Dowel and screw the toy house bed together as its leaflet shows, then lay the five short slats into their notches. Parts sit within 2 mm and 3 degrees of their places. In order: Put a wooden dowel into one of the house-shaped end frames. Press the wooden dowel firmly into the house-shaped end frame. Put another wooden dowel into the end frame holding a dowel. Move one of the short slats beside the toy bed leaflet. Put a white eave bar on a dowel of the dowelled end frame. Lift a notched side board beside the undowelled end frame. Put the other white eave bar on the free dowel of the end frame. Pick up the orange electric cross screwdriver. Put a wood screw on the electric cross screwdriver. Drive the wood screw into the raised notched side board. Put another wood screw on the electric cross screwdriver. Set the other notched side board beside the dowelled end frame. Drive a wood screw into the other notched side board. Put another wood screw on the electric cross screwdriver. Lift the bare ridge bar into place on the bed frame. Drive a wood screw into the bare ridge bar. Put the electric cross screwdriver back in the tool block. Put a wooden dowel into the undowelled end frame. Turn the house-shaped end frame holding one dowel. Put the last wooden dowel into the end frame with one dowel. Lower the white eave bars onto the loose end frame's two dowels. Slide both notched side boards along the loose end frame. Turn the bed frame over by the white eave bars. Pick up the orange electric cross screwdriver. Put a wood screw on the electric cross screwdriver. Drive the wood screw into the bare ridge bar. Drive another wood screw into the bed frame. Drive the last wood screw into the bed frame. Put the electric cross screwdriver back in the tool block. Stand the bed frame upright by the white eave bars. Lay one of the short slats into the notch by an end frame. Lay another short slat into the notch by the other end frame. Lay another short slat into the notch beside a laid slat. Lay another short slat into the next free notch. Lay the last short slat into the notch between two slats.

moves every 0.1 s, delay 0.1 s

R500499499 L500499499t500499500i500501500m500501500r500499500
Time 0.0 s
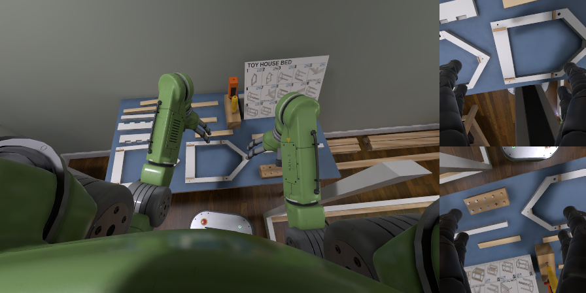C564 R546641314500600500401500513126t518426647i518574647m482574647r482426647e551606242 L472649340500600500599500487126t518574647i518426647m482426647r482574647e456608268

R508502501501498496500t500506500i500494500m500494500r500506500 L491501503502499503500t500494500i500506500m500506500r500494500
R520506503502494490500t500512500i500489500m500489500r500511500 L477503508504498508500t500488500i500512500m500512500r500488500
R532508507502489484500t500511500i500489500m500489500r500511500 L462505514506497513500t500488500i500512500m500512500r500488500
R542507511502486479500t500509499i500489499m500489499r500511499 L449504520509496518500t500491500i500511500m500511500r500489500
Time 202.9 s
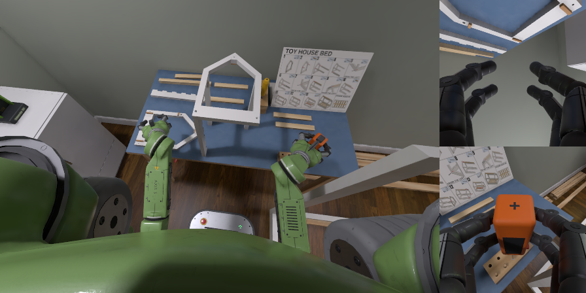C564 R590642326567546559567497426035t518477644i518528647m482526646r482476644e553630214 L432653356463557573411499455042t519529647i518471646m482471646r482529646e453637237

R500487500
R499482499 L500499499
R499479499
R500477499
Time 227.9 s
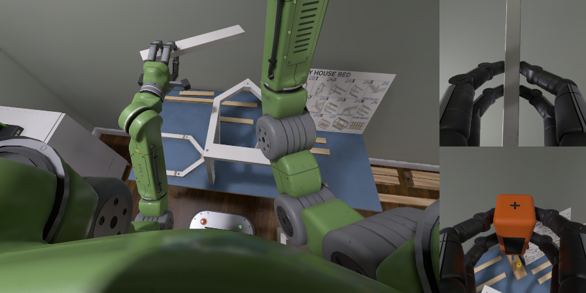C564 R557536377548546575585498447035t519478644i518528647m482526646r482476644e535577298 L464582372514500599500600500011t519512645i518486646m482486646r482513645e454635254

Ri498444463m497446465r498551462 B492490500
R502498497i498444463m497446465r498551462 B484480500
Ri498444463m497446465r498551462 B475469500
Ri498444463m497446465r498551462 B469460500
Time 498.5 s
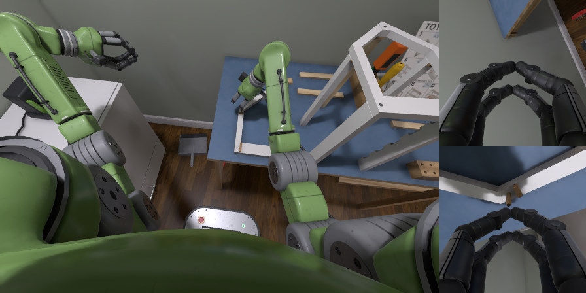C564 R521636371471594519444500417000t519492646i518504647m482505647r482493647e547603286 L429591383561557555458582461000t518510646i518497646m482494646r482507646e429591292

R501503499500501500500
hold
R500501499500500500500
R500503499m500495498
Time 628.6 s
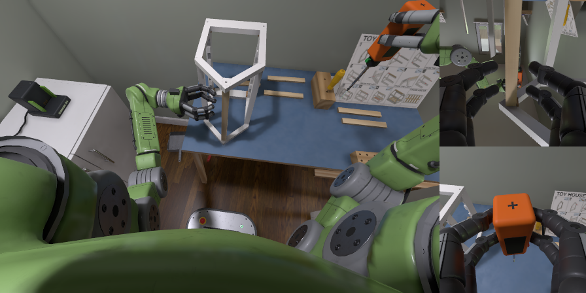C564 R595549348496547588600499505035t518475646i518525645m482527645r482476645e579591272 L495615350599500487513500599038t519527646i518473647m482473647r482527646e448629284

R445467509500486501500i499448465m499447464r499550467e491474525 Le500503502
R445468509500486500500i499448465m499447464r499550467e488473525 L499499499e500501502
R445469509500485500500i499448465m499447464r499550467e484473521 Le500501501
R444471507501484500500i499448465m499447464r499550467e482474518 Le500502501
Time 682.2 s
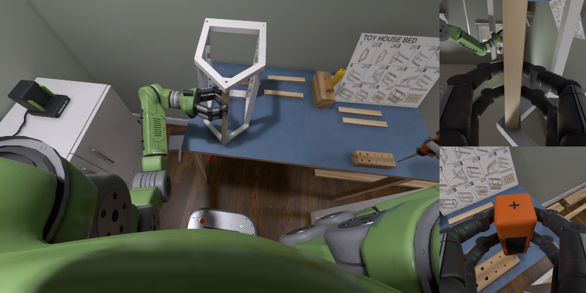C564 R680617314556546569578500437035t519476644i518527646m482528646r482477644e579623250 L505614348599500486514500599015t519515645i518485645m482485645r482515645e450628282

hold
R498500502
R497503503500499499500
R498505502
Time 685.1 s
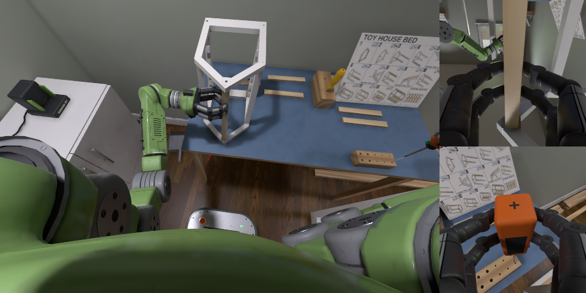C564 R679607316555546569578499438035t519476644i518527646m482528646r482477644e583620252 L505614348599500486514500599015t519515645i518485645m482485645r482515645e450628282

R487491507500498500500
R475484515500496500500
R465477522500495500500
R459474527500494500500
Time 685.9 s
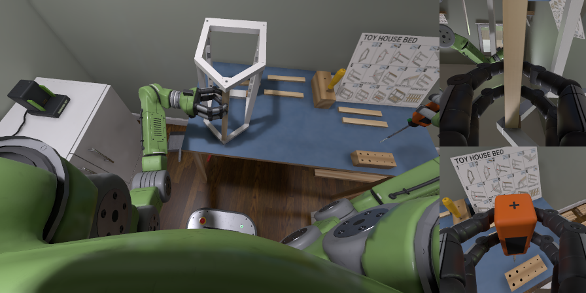C564 R654592334546546576586499449035t519476644i518527646m482528646r482477644e577615258 L505614348599500486514500599015t519515645i518485645m482485645r482515645e451628282

R456470529501492500500
R456469529501491500500
R456469529500491500500
R456469529500491500500
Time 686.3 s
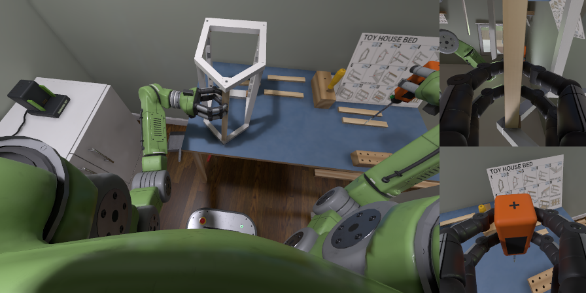C564 R635579347537546581591499460035t519476644i518527646m482528646r482477644e576609265 L505614348599500486514500599015t519515645i518485645m482485645r482515645e451628282

R456469529500491500500
R456469529500490500500
R456469529501490500500
R457469528501490501500
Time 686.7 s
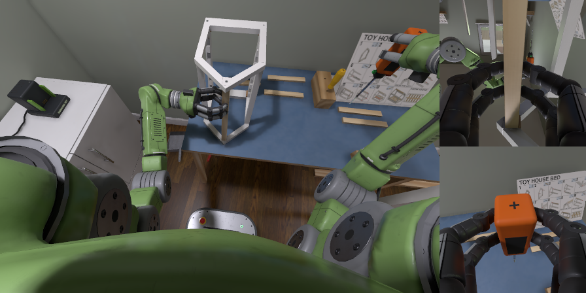C564 R618568359527547584595498470035t519476644i518527646m482528646r482478644e575602272 L505614348599500486514500599015t519515645i518485645m482485645r482515645e451627282

R457470528500490501500
R456469529500489500500 Lt499465478i501550458m501550456r501452464
R456469529501489500500
R457469528501489500500
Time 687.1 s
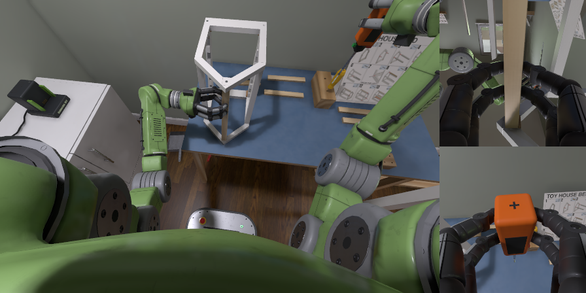C564 R600556373514547587599499485035t519476644i518527646m482528646r482477644e572592282 L505614348599500486514500599015t519515645i518485645m482485645r482515645e451628281

R457470528501488500500
R457470529501487500500
R457470529501486500500
R457470529501485500500
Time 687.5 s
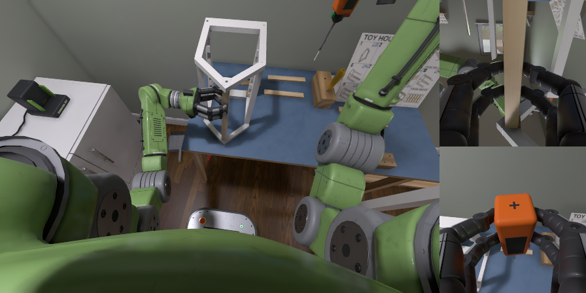C564 R578542388496547588600499505035t519476644i518527646m482528646r482478644e568576295 L505614348599500486514500599015t518515645i518485645m482485645r482515645e451628281

R457471529501484500500
R458471530501483500500
R458472530501480500500e498471534
R458475530501477500500
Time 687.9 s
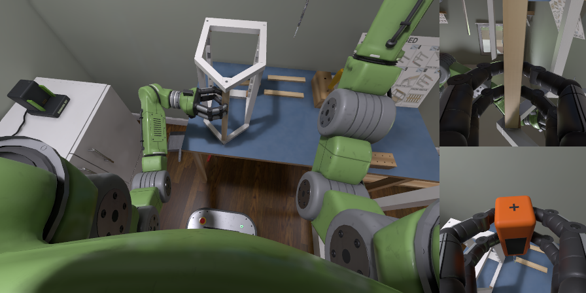C564 R559530402474547584596499530034t519476644i518527646m482528646r482478644e565561307 L506614348599500486514500599015t518515645i518485645m482485645r482515645e451627281

R462481528501474501500
R469488523501473501500
R481498515502475501500 L500499499
R492507508502478501500
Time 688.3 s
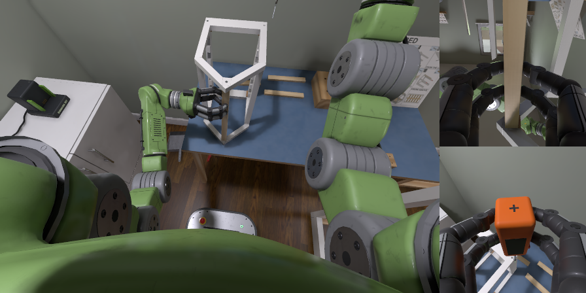C564 R544524412448548571580500560034t519476644i518527646m482528646r482478644e566548313 L506614348599500486514500599015t518515645i518485645m482485645r482515645e451628281

R499514502501484501500r500550464
R502516499501490501500
R502511499
hold
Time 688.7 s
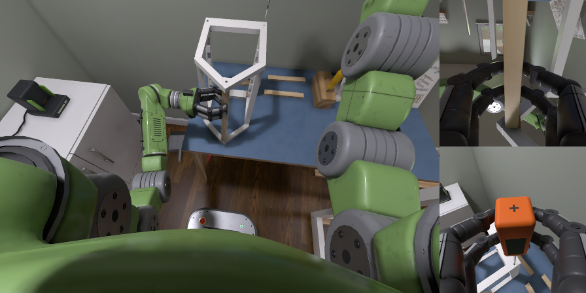C564 R541530414431546555562500578034t519477644i518527646m482528646r482478644e569544316 L505614348599500485515500599015t518515645i518485645m482485645r482515645e451628281

hold
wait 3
R501499497
hold
hold
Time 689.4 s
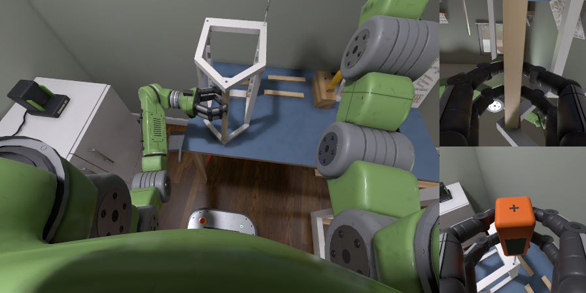C564 R541530414431546556562500578034t519477644i518527646m482528646r482478644e569544316 L505614348599500485515500599015t518515645i518485645m482485645r482515645e451627281

hold
R500500496
R501501494
R501504495
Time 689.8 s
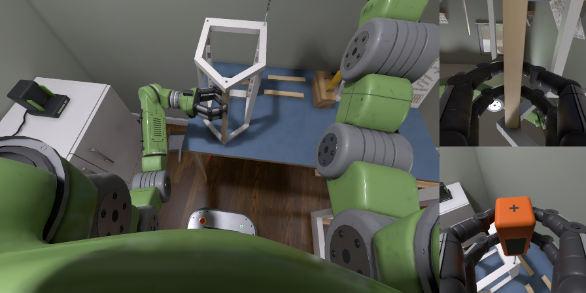C564 R541531414431546556563500578034t519477644i518527646m482528646r482478644e570544316 L505614348599500485515500599015t518515645i518485645m482485645r482515645e451627281

R500505497
R500507498500499501500
R500510498
R501512499
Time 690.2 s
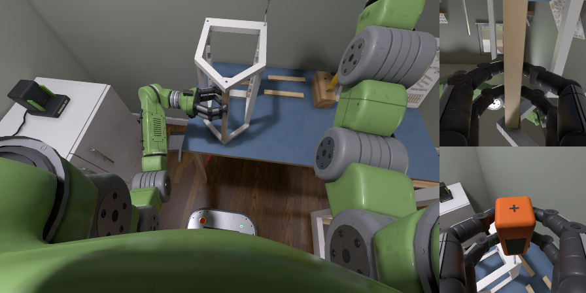C564 R542533413430545555562500578034t519477644i518527646m482528646r482478644e570548316 L506614348599500486514500599015t518515645i518485645m482485645r482515645e451628281

R501509500
R500506499 L500499499
R500507498 L500499500
R500509499
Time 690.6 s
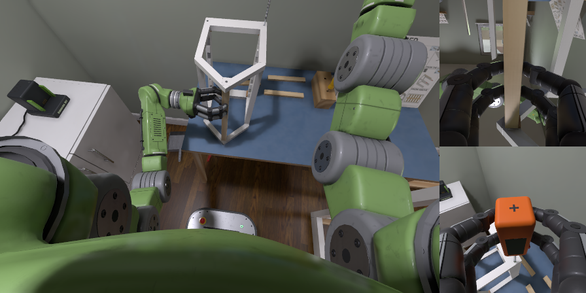C564 R542536413430545555562500579034t519477644i518527646m482528646r482478644e570551316 L506614348599500485515500599015t518515645i518485645m482485645r482515645e451627281

R501511502 L500499501
R501514504
R501516504 L501499502
R501516503i500446463m500445464r500549468
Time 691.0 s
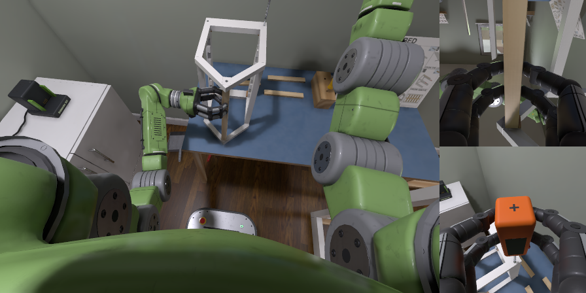C564 R542537414430544556562499579034t519477644i518527646m482528646r482478644e570552317 L506614349599500485515500599015t518515645i518485645m482485645r482515645e451627283

hold
R502516504
hold
R501516504
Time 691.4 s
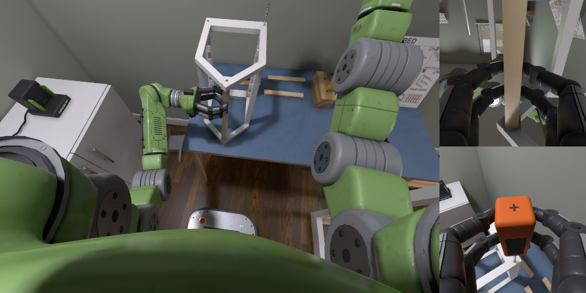C564 R542537414430544556561498579034t519477644i518527646m482528646r482478644e571552317 L506614350599500485515500599015t518515645i518485645m482485645r482515645e451627284

hold
hold
hold
R501515504
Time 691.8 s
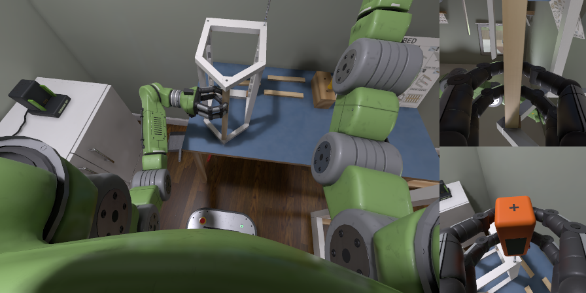C564 R542537414430544556561498579034t519477644i518527646m482528646r482478644e570552317 L506614350599500485515500599015t518515645i518485645m482485645r482515645e451627284

hold
R501515503
hold
hold
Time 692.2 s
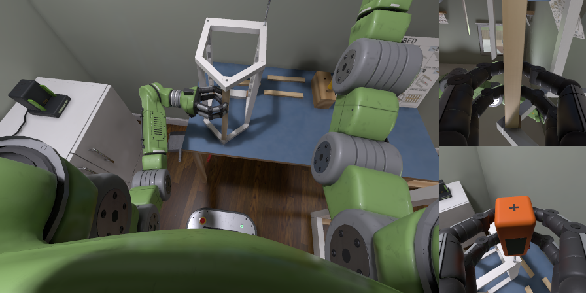C564 R542538414430544556561498579034t519476644i518527646m482528646r482478644e570552317 L506614350599500485515500599015t518515645i518485645m482485645r482515645e451627284

hold
hold
hold
hold
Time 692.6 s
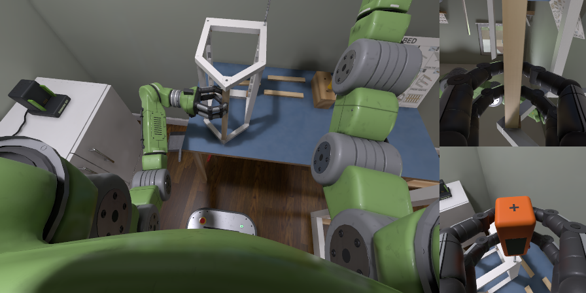C564 R542538414430544556561498579034t519476644i518527646m482528646r482478644e570552317 L506614349599500485515500599015t518515645i518485645m482485645r482515645e451627283

hold
R501513503
R502514503
R502515504
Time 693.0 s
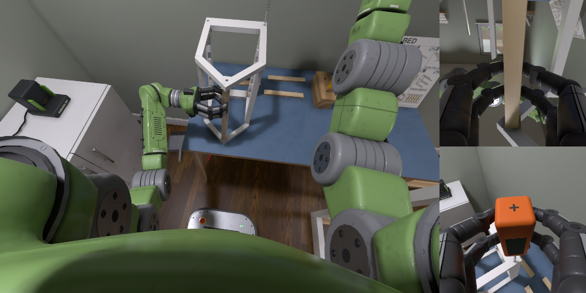C564 R542538414430544555561498579034t519476644i518527646m482528646r482478644e570553317 L506614349599500485515500599015t518515645i518485645m482485645r482515645e451627283

R502516504 L501500500
R501517504
R501518504
hold
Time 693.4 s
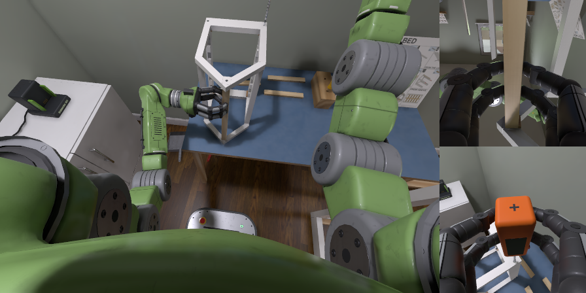C564 R542539415429544555561499579034t519477644i518527646m482528646r482478644e571553317 L506614349599500485515500599015t518515645i518485645m482485645r482515645e451627283

R502518504
hold
R502518505
hold
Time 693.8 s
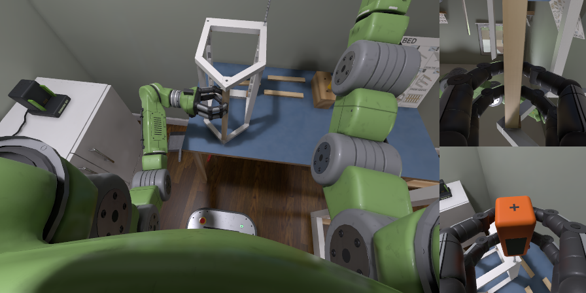C564 R542539415429544555561499579034t519477644i518527646m482528646r482478644e571553317 L506614349599500485515500599015t518515645i518485645m482485645r482515645e451627283

R502518504
hold
hold
R501518504
